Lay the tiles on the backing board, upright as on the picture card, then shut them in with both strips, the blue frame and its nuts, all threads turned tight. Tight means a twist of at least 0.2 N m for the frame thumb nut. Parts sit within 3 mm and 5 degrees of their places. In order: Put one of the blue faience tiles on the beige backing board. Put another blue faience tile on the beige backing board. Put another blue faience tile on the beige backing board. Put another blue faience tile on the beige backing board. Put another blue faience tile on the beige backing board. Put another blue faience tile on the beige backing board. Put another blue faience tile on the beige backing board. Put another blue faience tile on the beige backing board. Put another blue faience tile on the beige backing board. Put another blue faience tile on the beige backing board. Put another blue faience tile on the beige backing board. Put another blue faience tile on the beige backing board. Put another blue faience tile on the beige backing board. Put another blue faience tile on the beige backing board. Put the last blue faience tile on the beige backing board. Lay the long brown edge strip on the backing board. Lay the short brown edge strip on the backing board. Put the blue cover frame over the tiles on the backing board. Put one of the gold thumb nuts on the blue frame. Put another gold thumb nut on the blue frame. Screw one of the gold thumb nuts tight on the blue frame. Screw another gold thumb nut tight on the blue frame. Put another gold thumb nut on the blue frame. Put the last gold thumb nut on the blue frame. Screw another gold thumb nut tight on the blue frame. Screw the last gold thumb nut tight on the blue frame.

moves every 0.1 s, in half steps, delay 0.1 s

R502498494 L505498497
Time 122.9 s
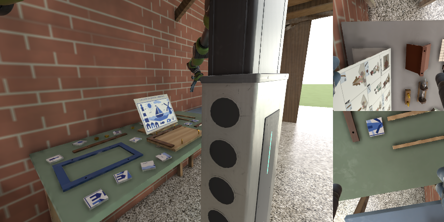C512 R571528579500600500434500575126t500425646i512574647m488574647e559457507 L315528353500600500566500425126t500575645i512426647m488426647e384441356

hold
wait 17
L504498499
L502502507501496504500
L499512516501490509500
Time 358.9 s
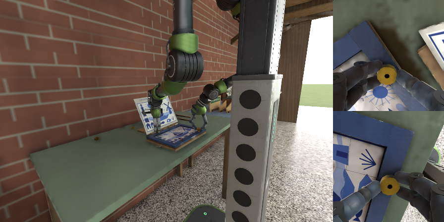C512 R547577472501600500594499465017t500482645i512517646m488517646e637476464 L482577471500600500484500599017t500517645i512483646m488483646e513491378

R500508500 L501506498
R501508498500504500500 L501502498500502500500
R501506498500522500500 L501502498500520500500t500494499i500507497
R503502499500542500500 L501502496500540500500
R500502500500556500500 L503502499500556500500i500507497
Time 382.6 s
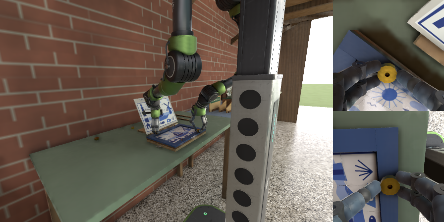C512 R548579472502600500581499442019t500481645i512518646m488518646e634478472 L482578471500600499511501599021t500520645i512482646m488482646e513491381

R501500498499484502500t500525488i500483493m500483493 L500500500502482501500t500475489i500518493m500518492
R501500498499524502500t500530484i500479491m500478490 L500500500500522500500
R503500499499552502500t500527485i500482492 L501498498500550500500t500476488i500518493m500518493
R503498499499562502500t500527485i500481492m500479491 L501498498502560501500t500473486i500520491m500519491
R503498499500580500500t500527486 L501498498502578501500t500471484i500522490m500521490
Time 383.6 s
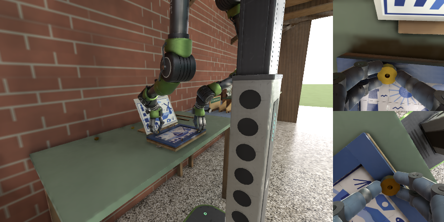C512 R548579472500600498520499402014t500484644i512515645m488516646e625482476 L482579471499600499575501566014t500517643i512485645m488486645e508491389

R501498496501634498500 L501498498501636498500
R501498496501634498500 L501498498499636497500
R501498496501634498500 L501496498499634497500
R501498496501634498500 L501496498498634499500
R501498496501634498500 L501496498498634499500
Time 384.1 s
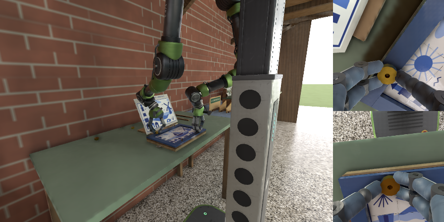C512 R548579472499600499424499435014t500484644i512515645m488515645e613487468 L482579471499600501594501467014t500517643i512485645m488486645e501488405

R499496496499634497500t500523488i500484494m500482492 L501496498498636499500
R499496496499634497500t500525488i500483494m500481492 L501496498496634499500t500473486
R499498497499634497500t500519491i500488496m500485494 L501498498496634499500
R499498497501632498500t500521490i500486495m500484493 L501496498497634501500
R499498497501632498500t500524489i500484494m500482493 L503496499497636501500
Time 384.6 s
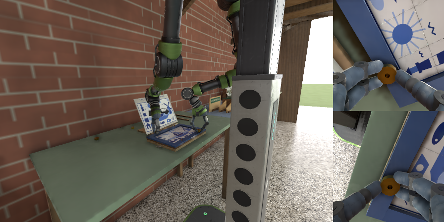C512 R548579472500600499406500535015t500484644i512515645m488516646e609488460 L482579470500600501517501402014t500517643i512485645m488486645e502486413

R499498497501632498500t500526486i500482492m500480491 L503498499497636501500
R499498497500634500500i500482493 L503498499497634501500
R498498499500634500500t500523489i500485494m500482493 L503496499500634500500
R498496499502632501500t500519491i500488496m500486494 L503496499500634500500
R498496499502632501500t500522490i500486495m500483493 L503498499499636502500t500474486i500520491m500520491
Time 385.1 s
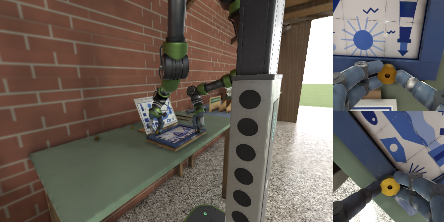C512 R548579471501600499485501599015t500484644i512515645m488515645e612486450 L482579471501600500423501437014t500517643i512485645m488486645e508489403

R500498500502632501500t500524488i500484494m500481492 L503498499499636502500
R500498500500632500500t500523489i500485494m500482493 L503496499501636503500
R500498500500632500500t500517493i500490497m500487495 L503496497502634501500t500475487m500519491
R502496501502616501500t500508497i500495499m500494498 L503496499501618503500t500487495i500510496m500509496
R502496501501590503500t500499500i500499500m500499500 L501496498501592503500t500501500i500500501m500500501
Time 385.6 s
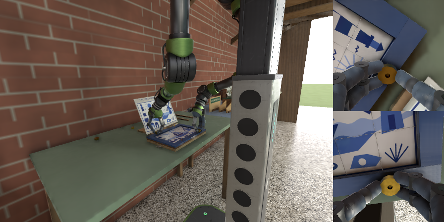C512 R547579472502600499579499562015t500484644i512515645m488516646e622481440 L482579471501600499407501537014t500517643i512485645m488486645e511491386

R503498499502568501500t500499500i500501500m500501500 L501496498503570503500t500502500i500498500m500498500
R503498499502560501500t500498500i500503500m500502500 L501498498502560501500t500502500i500497500m500497500
R501500498502554501500t500497500i500504500m500504500 L501500498502556501500t500503499i500497499m500496499
R501500498502536501500i500504500 L500498500502538501500t500502500
Rt500497499i500503499 Li500498500
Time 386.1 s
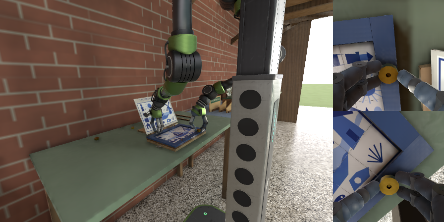C512 R548579472501600499600499506022t500480645i512518646m488518646e632477447 L482579471500600499445500583022t500521644i512482645m488483645e513491379

R500500500502504501500t500499500i500503500m500503500 Lm500499500
Rt500498501m500503500 L499500497i500498500m500497500
Rt500498501i500503501m500503500 Lt500501501i500497501m500496501
R501498498500496500500t500498501 L501500498500498500500t500502501i500496501m500496501
R503498499500480500500 L501500498500480500500t500503501m500497501
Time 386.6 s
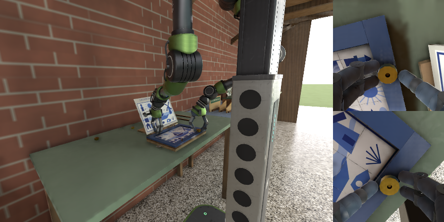C512 R547579472501600500600499499029t500477645i512522646m488523646e634477450 L482579471499600500451500587026t500523644i512479645m488479645e513491378

R503498499500460500500t500498500m500501500 L501498498500460500500m500498501
R499498497500446500500t500499500i500501500 L500496500500446500500
R497496497499440502500 L498496499500442500500
R497496497497426501500 L498496499500426500500m500499500
R498494499497402501500 L500496500500402500500
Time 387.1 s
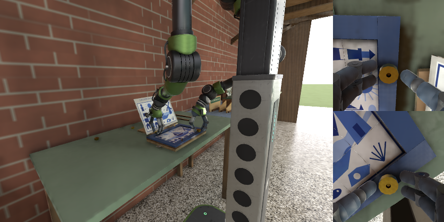C512 R548579472501600500596499529032t500475645i512524646m488524646e629478442 L482578471500600500428500569032t500525645i512476646m488476647e512491380

R498494499498380499500 L500496500500380500500
R500496500498370499500 L499496502500370500500
R502500501498368499500 L500498500500366500500
R502500501498368499500 L500498500498366499500
R503500499498366499500 L501498498498366499500
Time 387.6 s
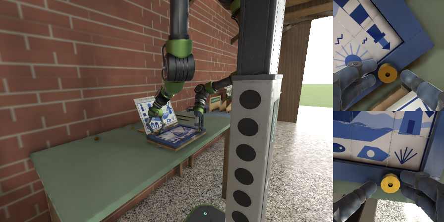C512 R547578471500600500537500593033t500475645i512524646m488524646e617483443 L482578471500600501401501486032t500525645i512476646m488475646e510491393

R503498499499366497500 L501498496498368499500
R503498499499366497500 L503498497498368499500
R502500501501366498500 L503498497497368497500
R502500501501368498500 L503498497499366497500
R502500501501368498500 L503498497499366497500
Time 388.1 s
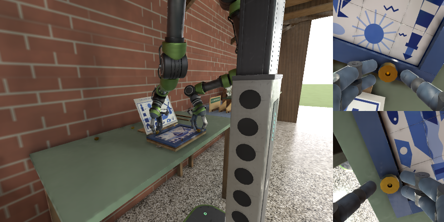C512 R548578472500600499436500577033t500475645i512524646m488524646e610488455 L482578471499600501464501407032t500525645i512476646m488475646e506488409

R503498499501368498500 L503498497499366497500
R501498498500368500500 L503498499501368498500
R501498498500368500500 L503500499501368498500
R501498498500368500500 L503500499501368498500
R500498500500368500500 L501498498501366498500
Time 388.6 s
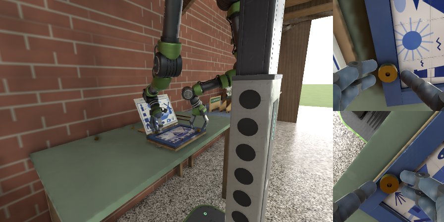C512 R548578472500600499402500482033t500475645i512524646m488524646e610488463 L482578471499600500564501423032t500525645i512476646m488475646e501487411

R500500500500368500500 L501498498503366499500
R500500500500368500500 L501498498503366499500
R501500498499368502500 L503498499503368499500
R501500498499368502500 L500500500502368501500
R501500498499368502500 L500502500502368501500
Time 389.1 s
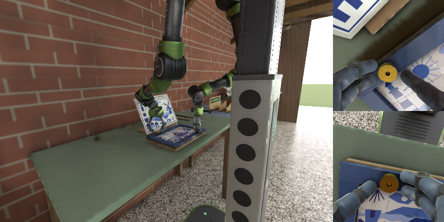C512 R548578472501600499467499405033t500475645i512524646m488524646e618486472 L482578471500600499598500518033t500525645i512476646m488475646e504490398

R501502498499368502500t500508500i500492500m500492500 L500502500502366501500t500493500i500507500m500508500
R501502498499368502500t500503500i500498500m500498500 L500502500503366503500t500497500i500502500m500502500
R503502499499382502500t500514495i500490497m500489497 L500502500503380503500t500487496i500510498m500511497
R501502496499406504500t500504500i500496500m500495500 L500500500503406503500t500496500i500504500m500505500
R501502496497428503500t500498501 L498500499503428503500t500502501
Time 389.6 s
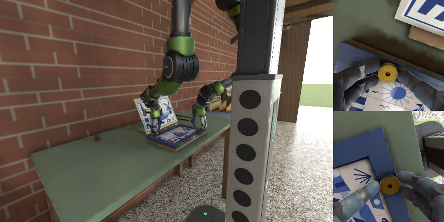C512 R548578472502600500565499424022t500480645i512520646m488520646e631479476 L482578471501600498534501594023t500520645i512480646m488480646e512491383

R501502496497438501500t500504499i500498500m500497500 L497500497503438503500t500499500i500501500m500499500
R501500498497452501500t500518492i500488495m500488495 L499502497501450503500t500486494i500510496m500510496
R501500498499488502500t500530483i500480490m500480490 L500500500502488501500t500473487i500519492m500519492
R503500499499528502500t500528485i500480491 L501500498500526500500t500470484i500522490m500522490
R503498499499554502500t500528485i500480491m500479490 L501498498500552500500t500471484i500523490m500522490
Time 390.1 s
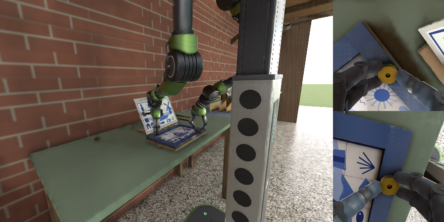C512 R547579472502600500591499459015t500483644i512515645m488516646e636477466 L482579471500600500491500600016t500518644i512484645m488485645e513491379

R503498499499564502500t500529485i500479491m500478490 L501498498502560501500
R503498499500582500500 L501498496502580501500t500472485
R503498499500606500500t500528485 L501498496500606500500t500473486m500521491
R503498499502624501500t500525487i500482493m500480492 L501498496500626500500
R503498499503632499500t500528485i500480491m500478490 L501498498501634498500
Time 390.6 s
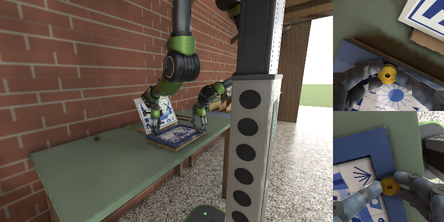C512 R548579472501600499556499417014t500484643i512515645m488515645e629480476 L482579471499600499544501590014t500517643i512485645m488486645e511491384

R503498497503634499500 L501498498501634498500
R501498496501634498500t500527486i500480492m500478490 L501498498501634498500
R501498496501634498500t500526487i500481492m500479491 L501498496501634498500i500521491m500520491
R501498496501632496500t500527486i500480492m500478490 L501496498499636497500
R501498496501632496500 L501496498499636497500
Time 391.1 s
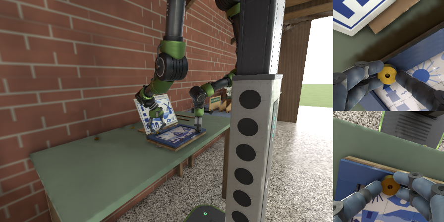C512 R548579472499600499455499411014t500484643i512515645m488516645e617486471 L482579471498600501600502507014t500517643i512485645m488486645e503490399

R501498496499632497500t500526486 L501496498497634497500
R499498496501634498500t500523488i500483493m500481491 L501496498498634499500
R499498496501634498500t500518492i500487495m500485494 L501496498498634499500t500474487
R499498496501632498500t500520491i500486495m500483493 L501496498498634499500
R499498497501632498500t500524489i500483494m500481492 L501498498498634499500
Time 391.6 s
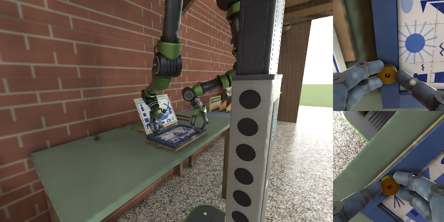C512 R548579472500600500400500496015t500484643i512515645m488516645e609488463 L482579471499600501554501416014t500517643i512485645m488486645e501487411

R499498497501632498500t500525487i500482493m500480491 L501496498497634501500
R499498497500632500500t500520491i500487495m500484494 L501496498497636501500
R499498497500632500500t500522489i500485494m500483493 L501496498497636501500
R499498497500632500500t500520491i500487495m500485494 L501496498497634501500
R499498497501632498500t500518492i500489496m500486494 L501498498499634502500
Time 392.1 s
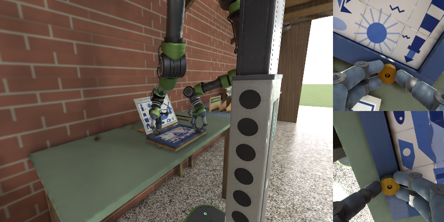C512 R548579472500600500447501585015t500483644i512515645m488516645e610488454 L482579471500600501453501412014t500517643i512485645m488486645e506488409

R500498500501632498500t500519492i500488496m500485494 L501498498499634502500
R500498500500632500500t500520491i500487495m500484493 L503496499499636502500
R500498500502634501500t500523489i500485494m500481492 L503496499499636502500
R503498499502634501500t500526486i500484493m500479490 L503498497499636502500
R504498499503632499500m500478490 L503498497500636500500t500475488m500518492
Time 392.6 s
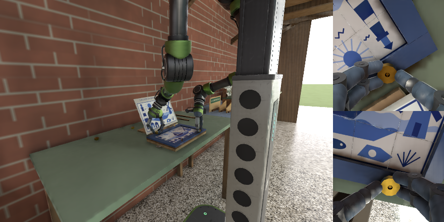C512 R547579472501600499548500588015t500483644i512514645m488517646e617483442 L481579471501600500400501497015t500517643i512484646m488487645e510491393

R508498496500614500500t500525488i500487495m500474489 L503498492501618503500i500524489m500515493
R509498492502588501500t500523488i500493497m500472487 L499498489503590503500t500478490i500526488m500508496
R511500491502568501500i500503502m500469486 L500500487501570503500t500480491i500529487m500498501
R511504491501560498500t500520490i500506503m500468485 L498500487499562502500t500482492m500495503
R512506489501554498500t500514494i500498499m500475491 L498500487500556500500t500485493i500526489m500492503
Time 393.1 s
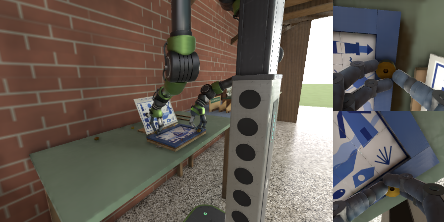C512 R546578473500600499597500524003t500491640i512501641m488522647e629478442 L482579473500600500430500572008t500513643i512479647m488499640e512491381

R510504489501534498500t500513496i500501500m500476492 L496500486500538500500t500488495i500522491m500490504
R511504487501516498500t500511496m500477492 Lt500490496i500521492m500487505
Rt500509497i500503500m500478492 Lt500492497i500522491m500486505
R511506487t500506498i500504501m500479493 Lt500493498i500527489m500485506
Rt500504500i500506502m500481494 Li500528488
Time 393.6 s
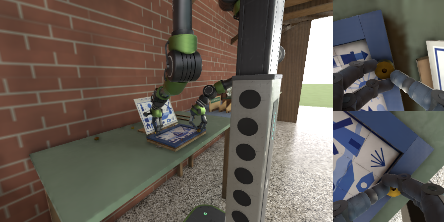C512 R546578473499600499600501499002t500493640i512500641m488523648e634477449 L482578473500600500451500587005t500511642i512477647m488501640e513491379

Rt500502500i500505502m500487497 Lt500495498i500520492m500489504
Rt500501500i500501500m500496499 Lt500498499i500506498m500497501
Rt500499500m500501500 Lt500501499i500499500m500499500
Rt500497500i500502500m500502500 Lt500502499i500498500m500497500
Rt500496500i500504500m500503499 Lt500503500i500497500m500495501
Rt500494501i500508501m500504499 Lt500504501i500496500m500492502
Rt500486504i500523505 Lt500510503i500496500m500477506
Rt500482506i500530507m500499500 Lt500510503i500499500m500470507
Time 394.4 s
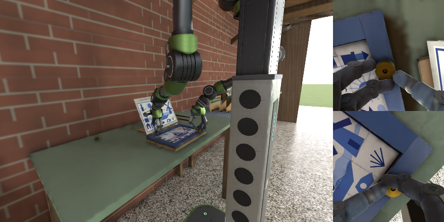C512 R546578473499600499600501498007t500489640i512499639m488527648e634477449 L483579473500600500451500587011t500515642i512474647m488501639e513491379

Rt500486505i500535508m500497499 Lt500507502i500502499m500464507
Rt500494502i500539508m500496499 L498500480m500461507
Rt500500501i500542508 Lt500501501i500504499m500457507
Ri500545507m500494499 Li500506499m500454506
Rt500501500i500546506m500492498 Li500508499m500451506
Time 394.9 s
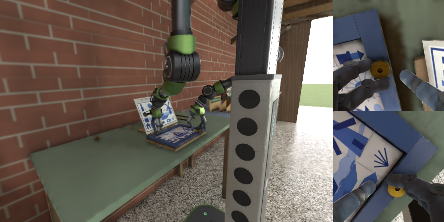C512 R545578474499600499600501498029t500473645i512508640m488530648e633477450 L482578474500600502451499587025t500525645i512470647m488494640e512491379

Ri500514502m500496500 Lt500501500i500509499m500448505
Ri500486500m500499500 Li500505500m500482502
Ri500477500m500501501 Li500499500m500516500
Ri500481499m500501500 Li500498500m500527500
Lm500523499
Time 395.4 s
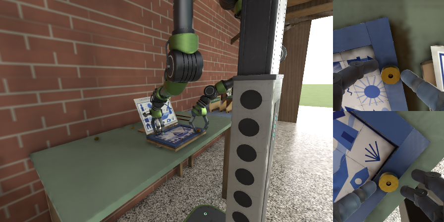C512 R547579471500600499600500499036t500475645i512532648m488524647e634477449 L482579470500600500451500587041t500526645i512477647m488458648e513491378

Ri500495499
hold
R503498497 L503498497
hold
hold
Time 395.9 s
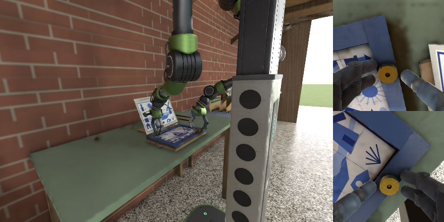C512 R548579472501600499600499499033t500475645i512525647m488524647e634477450 L482579471500600500451500587034t500526645i512476647m488475646e513491379

hold
R502496501498498499500 L500494500t500501500i500498500m500499500
R502492501497498501500 L500488500
R502480501497498503500 L501478498
R500472500497496503500 L499468496500496500500
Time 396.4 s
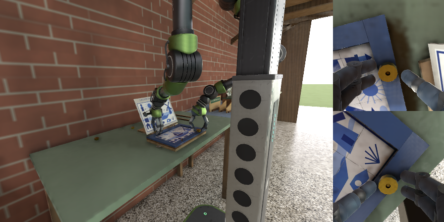C512 R548578472501600498600499499033t500475645i512525647m488524647e634476448 L482578471500600500451500587035t500526646i512475647m488475646e513491378

R502466501495494503500 L492462491500486500500
R502468501495492503500 L484462484497474497500
R500478500495486503500 L471462473495452496500
R498486499497476501500 L457462466495432496500
R496494499503460499500 L443464468496416499500
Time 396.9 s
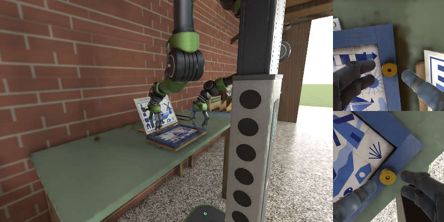C512 R548572472498600495600502505033t500475645i512525647m488524647e632475439 L480570468502600499438502579036t500527646i512474647m488474646e514491376

R497498497505446497500 L435468474496408499500
R499500497505432497500 L429472480497402501500
R499500497503424497500 L427476486497402503500
R498498499503420499500 L427480490497402503500
R499500497503418499500 L425484496497402503500
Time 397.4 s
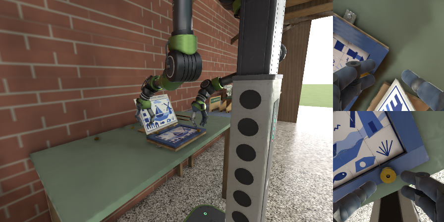C512 R548571472501600498588500547033t500475645i512525647m488524647e626477437 L465563463504600499402504518036t500527646i512474647m488474646e512491381

R501500498502416501500 L426484500497400501500
R501500498499416502500 L427484503497400501500
R502498501499414502500 L428484507497402503500
R502498501501414504500 L427484511497402503500
R502500501501412504500 L426482519497404501500
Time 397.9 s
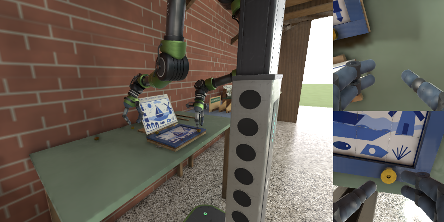C512 R548571472500600501539499592033t500475645i512525647m488524647e619482441 L448559463503600501418503443036t500527646i512474647m488474646e503490398

R502500501500412506500 L426482526499404502500
R504500506502412507500 L427480534501404503500
R508500513502414507500 L429480541503404503500
R516500529504414506500 L433476547508406503500
R522498548506414506500 L439472549509406503500
